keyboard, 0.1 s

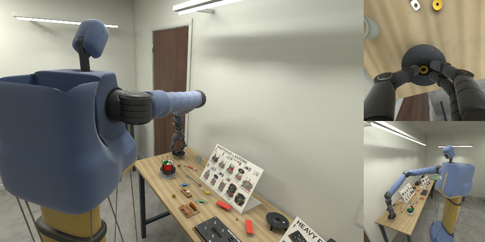R -5 857 1704, 1 100 1, -98 1 -20, 22, tips 0 -23 176, 15 23 177, -15 22 178. Base. Camera 1780, 1 32 95, 100 -3 0

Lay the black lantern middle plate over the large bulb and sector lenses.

> a1 r5 s1 x15
